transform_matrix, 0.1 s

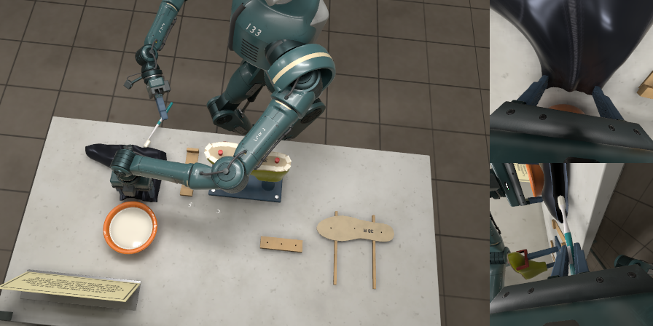R 402 2 40, 9 91 -40, 10 -41 -91, 11. L 571 215 26, 5 7 -100, -88 48 -1, 85. Base. Camera 472 712 1346, -18 -32 -93, -91 40 4
right matrix: 0.990 0.101 0.094 0.402 -0.044 -0.413 0.910 0.002 0.130 -0.905 -0.404 0.040; gripper: 0.011
left matrix: -0.476 -0.878 0.055 0.571 -0.875 0.479 0.073 0.215 -0.090 -0.013 -0.996 0.026; gripper: 0.085
base: 0.000 0.000 0.000

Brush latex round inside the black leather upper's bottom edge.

right matrix: 0.993 0.080 0.085 0.401 -0.046 -0.398 0.916 0.019 0.108 -0.914 -0.392 0.040; gripper: 0.000
left matrix: -0.477 -0.877 0.055 0.570 -0.874 0.480 0.074 0.217 -0.091 -0.013 -0.996 0.021
